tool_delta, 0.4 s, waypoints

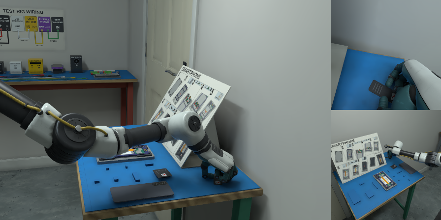R 179 484 903, 3 98 21, 99 0 -12, 11, tips 18 28 107, 18 64 108, 6 44 71, -10 41 62, -21 39 57. Base. Camera 480, 1 28 96, 100 -4 0

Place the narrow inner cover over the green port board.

R504495480500499499489t499502499i501495498m500500496r500500496l500501497 B500501500
